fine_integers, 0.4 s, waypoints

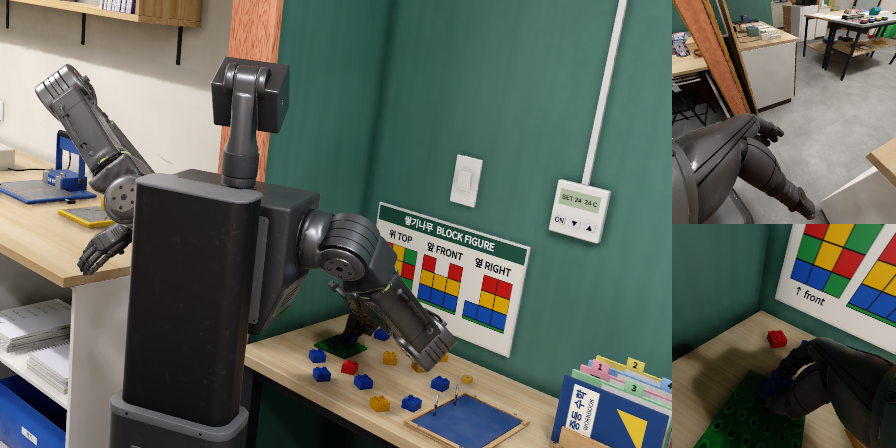R 588 -116 29, 13 36 -92, 94 -35 -1, 26, tips 13 19 104, 20 57 105, 6 57 105, -8 35 48, -18 34 44. L 289 415 196, 42 40 -82, 85 -48 21, 81, tips 13 10 103, 18 -89 104, 3 -89 105, -11 -90 102, -24 -88 86. Base. Camera -1241 -542 790, 93 26 -25, 29 -95 12
58829,-11563,2856,-23609,-16408,-4637,2574,1277,1900,10445,1977,5723,10525,565,5746,10514,-825,3482,4763,-1828,3423,4353,28922,41523,19624,-24435,-15353,-9017,8060,1264,1031,10331,1775,-8900,10427,335,-8948,10526,-1056,-9013,10209,-2364,-8789,8573,0,0,0

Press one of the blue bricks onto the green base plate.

58907,-11568,1736,-23628,-16339,-4607,1112,1677,4901,9345,1787,4134,10028,432,4418,9915,-827,3538,4700,-1828,3523,4253,28933,41529,19617,-24442,-15360,-9007,8060,1263,1029,10332,1776,-8898,10428,335,-8947,10526,-1057,-9014,10208,-2364,-8788,8574,-6,-6,1
